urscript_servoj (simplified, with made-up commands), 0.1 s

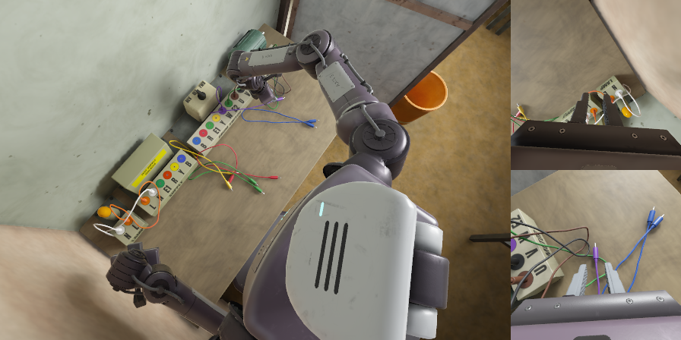R joints 68 41 -114 56 -72 -14 51, 425 -475 895, -24 -44 -87, -88 47 1, 30. L joints -17 1 2 129 9 -100 -54, 386 248 1050, 21 0 -98, 68 71 15, 24. Torso joints 928. Base. Camera 173 60 1939, 11 -23 -97, -80 -59 5
right: servoj([1.1804, 0.7145, -1.9921, 0.9859, -1.2482, -0.2409, 0.8975])
right: rq_move(186)
left: servoj([-0.2966, 0.0197, 0.0309, 2.2538, 0.1588, -1.7498, -0.9498])
left: rq_move(200)
set_torso([0.928])
set_base([0.000, 0.000, 0.0000])

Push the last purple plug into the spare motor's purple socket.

right: servoj([1.1753, 0.7353, -1.9893, 0.9971, -1.2212, -0.2384, 0.8858])
left: servoj([-0.2969, 0.0206, 0.0297, 2.2545, 0.1587, -1.7501, -0.9481])
set_base([0.000, 0.000, 0.0001])
